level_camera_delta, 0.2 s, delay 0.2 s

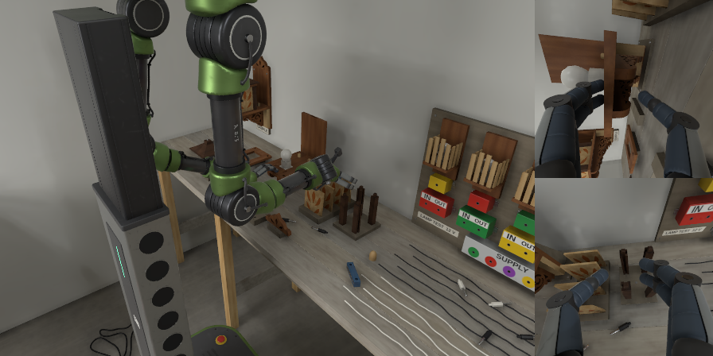R 251 705 1210, 66 59 47, 58 0 -81, 43, tips 0 -31 145, 12 29 147, -12 29 146. L 0 801 1402, 80 15 57, -12 99 -9, 45, tips 0 29 146, 12 -33 147, -12 -33 147. Base. Camera 1711, -1 50 87, 100 3 0

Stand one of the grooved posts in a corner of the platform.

R500534500500500500501t500500500i500500500m500500500 L500504500499500501484t500500500i500514498m500514498 B500500500
